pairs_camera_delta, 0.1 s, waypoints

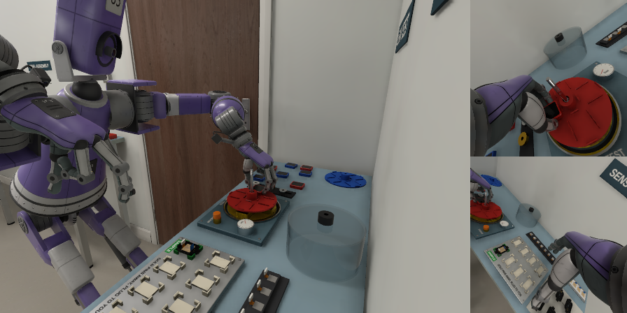R -217 48 372, 1 95 32, 99 3 -14, 96, tips 15 -12 123, 24 105 124, 6 106 125, -10 40 67. L 70 95 766, 1 95 31, -88 -14 45, 33, tips 15 -23 124, 24 -71 125, 7 -72 125, -10 -42 56. Base. Camera 1193, -2 -95 -31

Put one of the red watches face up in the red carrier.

R: position x=+0 y=+0 z=+0 rotation rx=-0.4 ry=+0.0 rz=-0.4 thumb thumb_x=+0 thumb_y=+0 thumb_z=+0 index index_x=-1 index_y=+0 index_z=+0 middle middle_x=+0 middle_y=+0 middle_z=+0 ring ring_x=+0 ring_y=+0 ring_z=+0 | L: position x=+0 y=+0 z=+0 rotation rx=+0.0 ry=-0.1 rz=+0.0 grip=-14 thumb thumb_x=+1 thumb_y=-7 thumb_z=-2 index index_x=+0 index_y=+3 index_z=-1 middle middle_x=+0 middle_y=+3 middle_z=-1 ring ring_x=+0 ring_y=+0 ring_z=+0 | base forward=+0 left=+0 turn_left=+0.0
